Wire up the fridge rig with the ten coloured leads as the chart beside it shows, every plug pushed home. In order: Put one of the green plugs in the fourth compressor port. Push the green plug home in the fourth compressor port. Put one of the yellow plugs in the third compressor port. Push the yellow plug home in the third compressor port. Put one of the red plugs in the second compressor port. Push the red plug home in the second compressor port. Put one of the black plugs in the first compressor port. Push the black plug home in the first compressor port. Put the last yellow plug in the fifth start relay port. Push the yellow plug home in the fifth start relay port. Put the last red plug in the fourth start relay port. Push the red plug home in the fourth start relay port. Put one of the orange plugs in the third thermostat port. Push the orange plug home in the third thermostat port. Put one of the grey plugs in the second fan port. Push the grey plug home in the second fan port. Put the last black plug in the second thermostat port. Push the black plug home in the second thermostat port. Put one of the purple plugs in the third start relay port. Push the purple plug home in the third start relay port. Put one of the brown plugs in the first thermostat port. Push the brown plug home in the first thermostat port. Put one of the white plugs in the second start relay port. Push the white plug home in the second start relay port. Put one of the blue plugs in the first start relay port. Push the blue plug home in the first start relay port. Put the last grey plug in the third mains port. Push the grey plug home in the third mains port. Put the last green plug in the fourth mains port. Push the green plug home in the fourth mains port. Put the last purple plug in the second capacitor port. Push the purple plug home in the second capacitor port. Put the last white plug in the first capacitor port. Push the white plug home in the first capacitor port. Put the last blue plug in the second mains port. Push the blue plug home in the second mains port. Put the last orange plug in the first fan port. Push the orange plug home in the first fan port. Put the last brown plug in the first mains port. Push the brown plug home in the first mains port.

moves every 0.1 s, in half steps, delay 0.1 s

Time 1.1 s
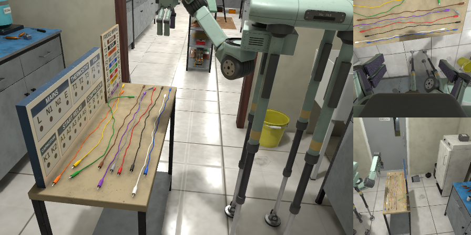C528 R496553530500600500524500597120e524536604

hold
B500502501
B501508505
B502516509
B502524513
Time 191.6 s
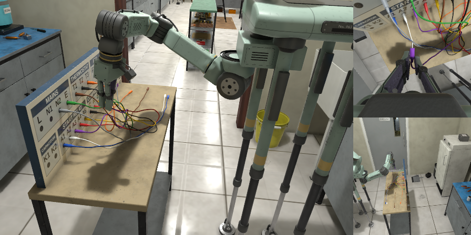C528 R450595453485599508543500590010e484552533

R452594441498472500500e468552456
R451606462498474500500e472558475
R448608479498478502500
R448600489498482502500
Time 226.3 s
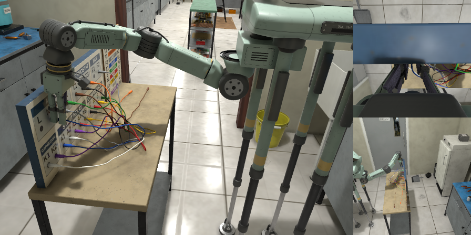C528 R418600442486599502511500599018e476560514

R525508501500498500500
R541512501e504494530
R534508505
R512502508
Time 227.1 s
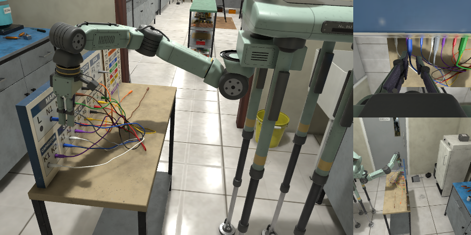C528 R423601443486599501510500600018e477559518

R461502517501502514500
hold
R462500514
hold
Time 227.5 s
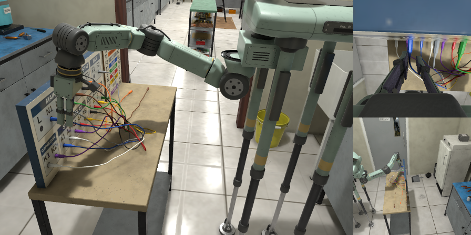C528 R422601443481598502507499600019e477560519

hold
R482500504
R503496495e507484505
R515482493e511476504
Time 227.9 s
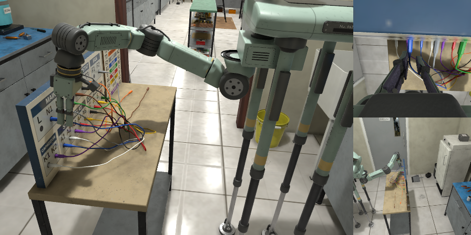C528 R422601443481598502507500600019e477560519

R528462496499504504500
R547448510498508502500
R560448530500512500500e516480537
R565468564500516500500e514498566
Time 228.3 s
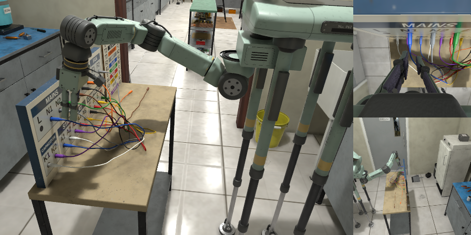C528 R428594443478598502512500599018e480554522

R561488593500520500500e522504593
R549500614500528498500e535502605
R536502619499532496500e542500599
R527504625499536496500e550502598
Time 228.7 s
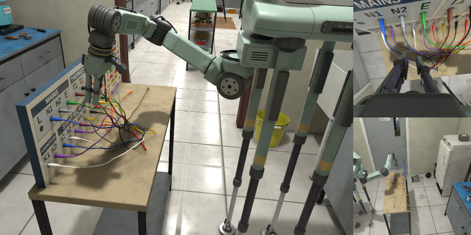C528 R441590461478597505527501596018e486554539

R519502625499538496500e553504591
R515502626499538496500e558506586
R513502626499538496500e561508581
R511502627499538496500e569500573
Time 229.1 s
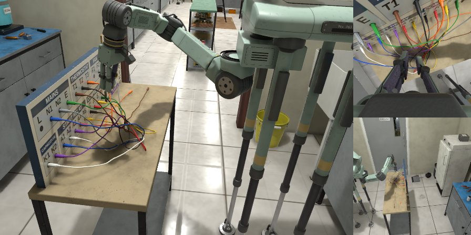C528 R447590487481598509552502585018e498554560

R510500629500540498500e576492567
R511498625500538498500e572498558
R512500622500538498500e569506553
R510502623500538498500e565510545
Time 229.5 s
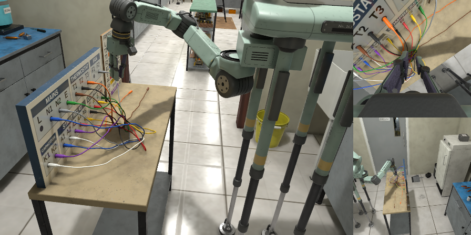C528 R450590515485598512574503567018e514555575

R511500625500538498500e564510541
R510500623500538498500e559510534
R511502625500538498500e555510529
R508508621500536498500e550510524
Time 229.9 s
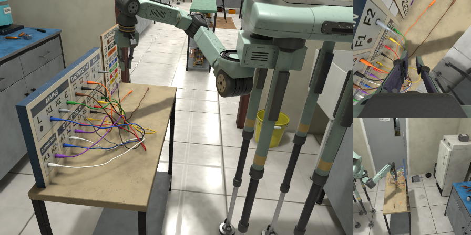C528 R453591542491599514590502543018e528557584

R504516622500538498500e544512521
R498528621500538498500e532518517
R492542614500538500500e522524516
R486558603500536500500e509530514
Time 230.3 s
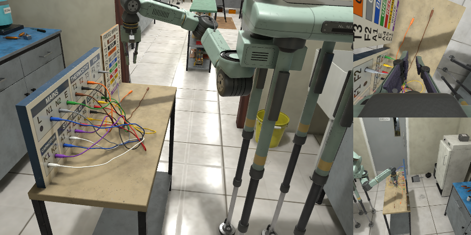C528 R454594569497599515599501515018e538560588

R480572596500536500500e501534512
R476580579500534500500e488538509
R475582563500530500500e481538506
R476572548500524500500
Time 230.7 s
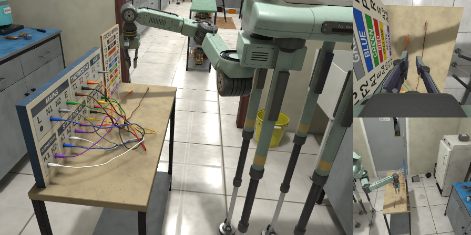C528 R451609590501599514599501488018e538568591

R479558537502518500500
R485540524502512500500
R488526513500506502500
R493514506
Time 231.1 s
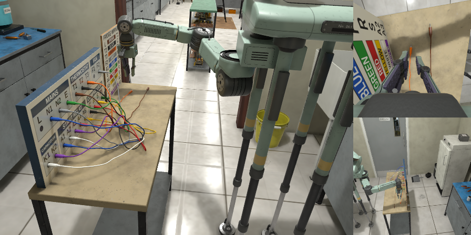C528 R447621599504599513596499474018e534574592

R498504500
hold
hold
R496518491500502500500
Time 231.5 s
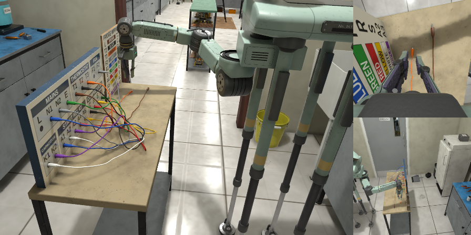C528 R447623600503599513596500473018e534575592

R494540483500504500500
R496560480500506500500e497522503
R497570486500506500500
R498566492500506500500
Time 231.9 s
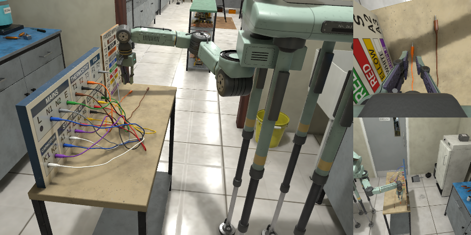C528 R446633596504599513595500469018e533579592

R499556496
R500540500
R500528500
R500516500
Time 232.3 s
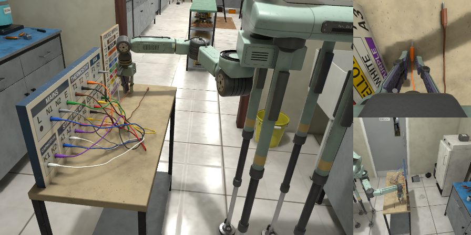C528 R445644596504599513595500467018e533585593

R500508500
hold
hold
R500502500500500500482
hold
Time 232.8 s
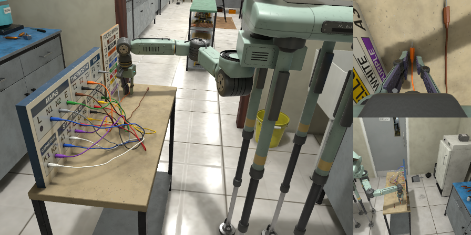C528 R445646596504599513595500468018e533587593

hold
hold
hold
hold
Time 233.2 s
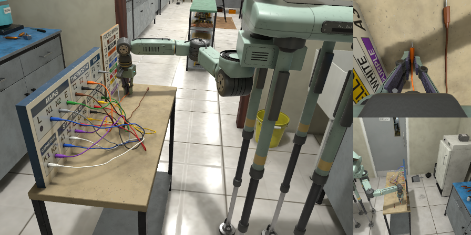C528 R445646596504599513595500467011e533587593

hold
hold
R508482498e506482501
R518462496500498500500
R523438493500488500500
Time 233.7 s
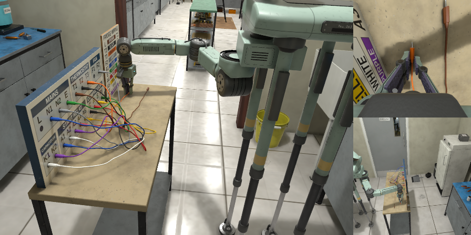C528 R446645596504599513595500468010e534585593

R526422486500476498500
R524406476500462498500e527454500
R523396464500450498500e524448497
R519392455500442500500e519448494
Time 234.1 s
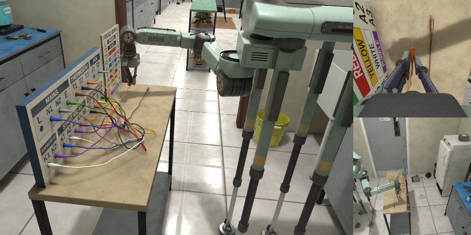C528 R451628592502599514599500484010e539578594

R514398450500442498500e515456493
R512398442500438498500e502458489
R510402434500438498500e497462488
R505418421500440498500e489472488
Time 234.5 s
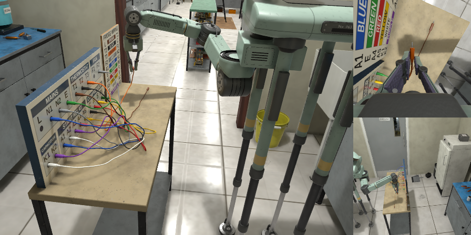C528 R455605581496599514596500529010e543567592

R500432408500438500500e479476486
R494466397500440498500e466488487
R487492386498440498500e454500485
R479512384498438498500e443510484
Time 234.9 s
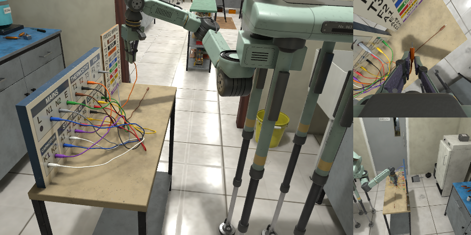C528 R455591562490599511573499568010e538562589

R472522389498440500500e437518481
R462530400498442500500e432522478
R452534420498448500500e433524476
R442528457498458500500e444522477
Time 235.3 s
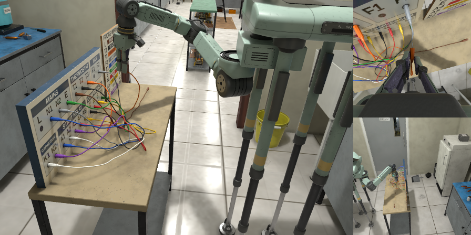C528 R448595538487599505535499594010e524565585

R438520489500468502500
R446510504500482502500
R460504505
R472500504
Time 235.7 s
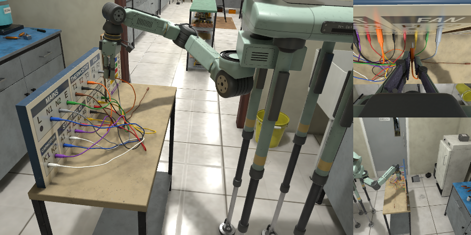C528 R436600533487599502511500599010e514569581

R482498502
R486498503
R488500503
R490500502
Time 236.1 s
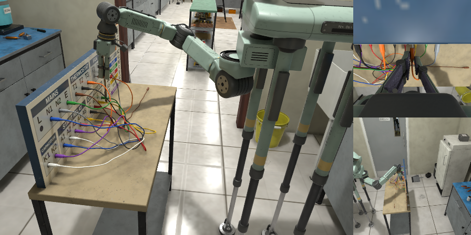C528 R431599533486599502511500599010e511569579

R490500500
hold
hold
hold
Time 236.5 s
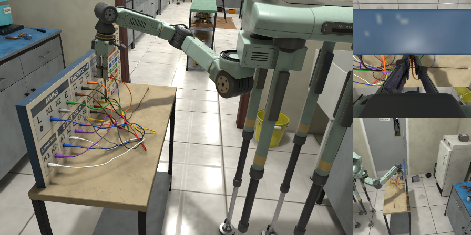C528 R429599534487599502511500599010e510569578

R490500502
R482500502
R482500502499500504500
R482500502500500508500
R488500503499502506500
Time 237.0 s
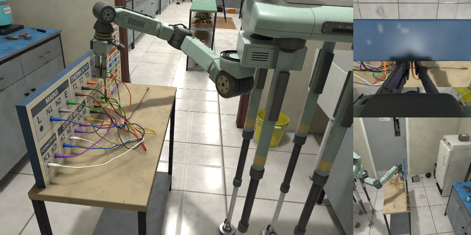C528 R428599534488599502511500599010e508569577

R494500501500502502510e504492501
R496500501500500500508
hold
hold
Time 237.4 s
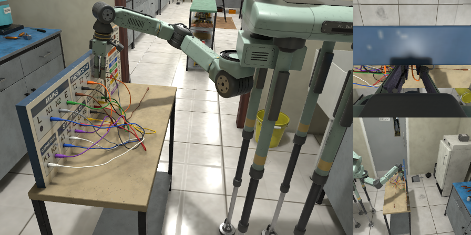C528 R427599534487599502511500599018e509568577

R504502501
R527508500
R545512500
R534508505
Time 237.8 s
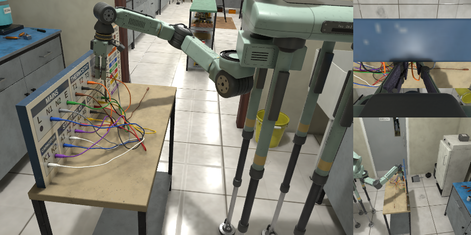C528 R429600534487599501511500599018e510569578

R510504508500498500500
R491502506
R480500502500500502500
R472500502502502508500
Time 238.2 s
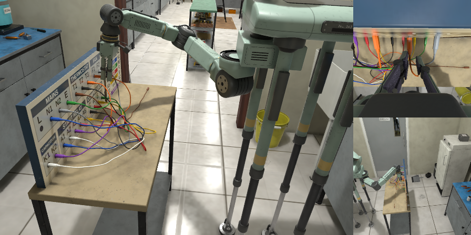C528 R433601535486599501510500600018e513570581

R462500506501502514500e500496498
R467502507501502514500e502500502
R467500507
hold
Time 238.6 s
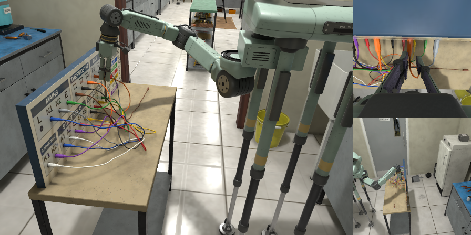C528 R432601535483599502508499600019e513570581

hold
R485500499
R503496495
R515480495
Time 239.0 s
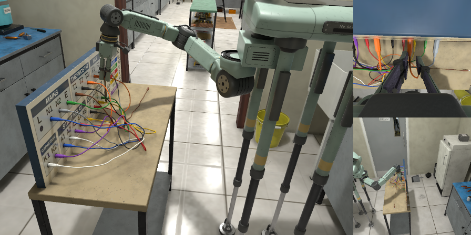C528 R432601535482598502509499600018e513571581

R530460498499504504500e524476507
R550448512498510502500
R563448535498518500500
R566468568498532498500e572486531
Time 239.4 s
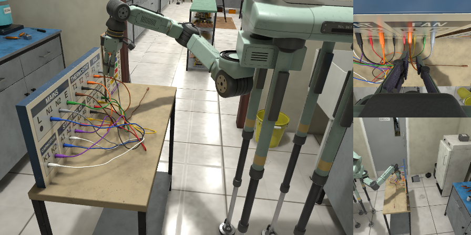C528 R438594535479598503513500599018e519567583

R566488598499546496500e599468532
R556500615497556497500e602468525
R544504619497558497500e584484519
R533504622497558497500e562496513
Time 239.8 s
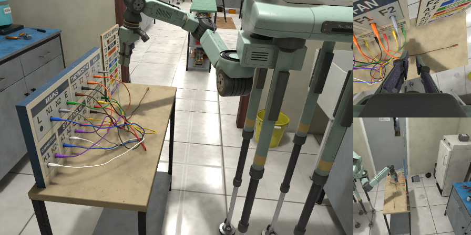C528 R452590554482598508544501590018e538561589

R527506625500558498500e549500510
R524518622500558498500e541506509
R526536619499560496500e535510509
R524558609500560498500e529518510
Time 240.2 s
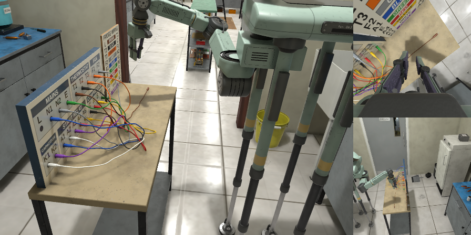C528 R459592580488598512578502563018e550562591

R523574595500558498500e525530513
R522584581498556498500e519534512
R521588567498556498500e515536511
R517578551500550498500e508530508
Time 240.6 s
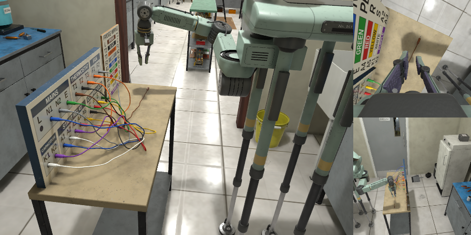C528 R465607602496599514597501523018e556567594

R512562536500540500500e501522506
R508546527500526500500
R506530517500514500500
R502514508
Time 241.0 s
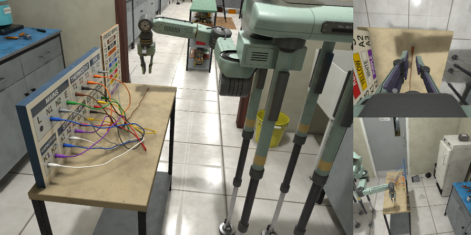C528 R468622611501599513600500492018e557573595

R500504502
hold
hold
R500518490
R500540482
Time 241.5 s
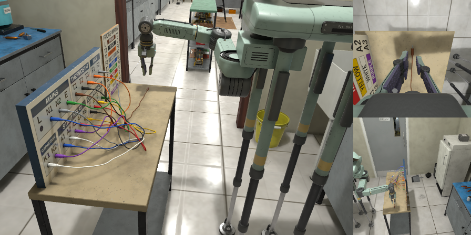C528 R469623612501599514599500490018e557574595

R501560484
R499570486e505530505
R498568490
R499554496
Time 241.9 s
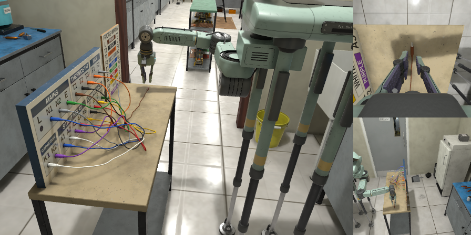C528 R469635609501599514599500490018e558580596

R500540498
R500528500
R500516500
R500508500
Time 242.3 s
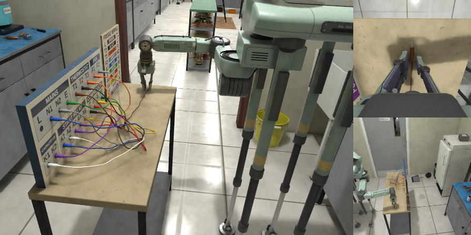C528 R468645608501599514599500490018e558585597

hold
hold
R500502500500500500482
hold
hold
